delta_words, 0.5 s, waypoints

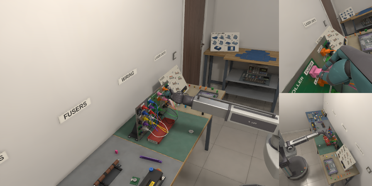R 137 848 1525, -76 42 49, 54 1 84, 0, tips 16 41 123, 16 62 122, 6 38 87, -9 31 78, -18 32 70. Base. Camera 1964, -3 47 88, 100 6 0

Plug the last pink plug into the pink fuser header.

R left 3 up 1 away 4 tipnear 2 ccw 2 tipleft 1 open 1t500511496i500497499m500499498r500499498l501500499 B500500500
